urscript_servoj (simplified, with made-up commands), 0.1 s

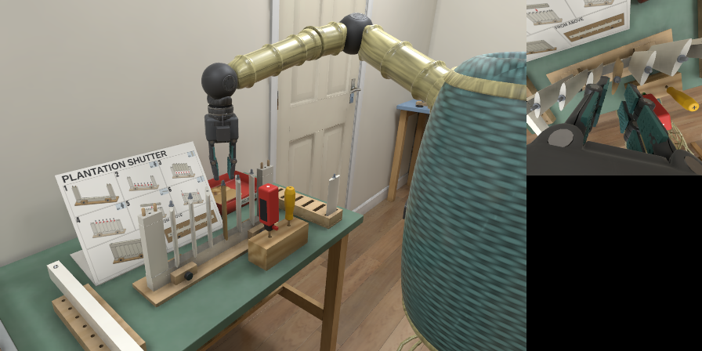R joints 115 31 69 110 108 77 118, 672 -28 265, 0 0 -100, -72 -69 0, 27. Torso joints 627. Base. Camera 113 673 623, 48 -78 -39, -85 -53 0
servoj([2.0066, 0.5485, 1.2041, 1.9154, 1.8775, 1.3354, 2.0662])
rq_move(194)
set_torso([0.627])
set_base([0.000, 0.000, 0.0000])

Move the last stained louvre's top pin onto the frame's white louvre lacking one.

servoj([1.9900, 0.5452, 1.1873, 1.9190, 1.8570, 1.3130, 2.0805])
set_base([0.000, 0.000, 0.0005])
